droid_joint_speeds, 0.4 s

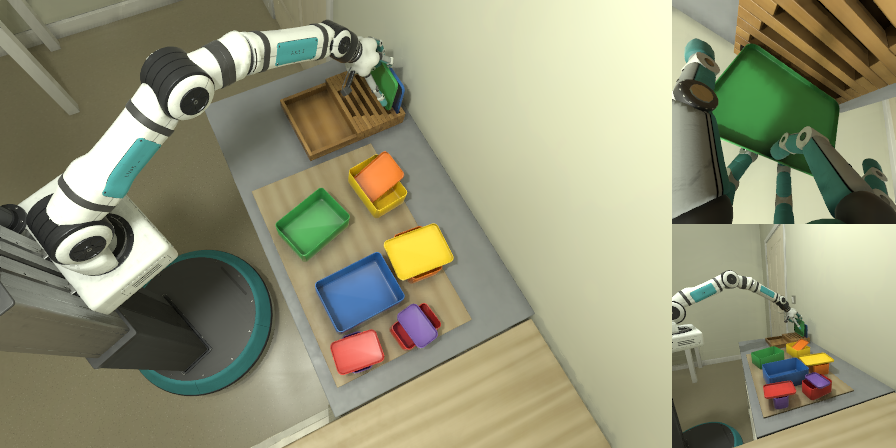R joints 2 57 60 -12 23 -44, 918 -52 169, 64 -11 -76, 52 80 32, 150, tips 0 -110 135, -10 3 129, 67 92 133, -15 20 147, -25 -7 146. Torso joints 733. Base. Camera 227 -546 1104, 26 23 -94, 71 -71 2

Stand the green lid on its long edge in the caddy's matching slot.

[0.00, 0.01, 0.00, -0.01, -0.01, 0.01, 0.07, 0.000, 0.000, 0.000, 0.000, 0.000, 0.000, 0.000, 0.000, 0.000, 0.000, 0.000, 0.000, 0.000, 0.000, 0.000, 0.000, 0.000, 0.000, 0.000]
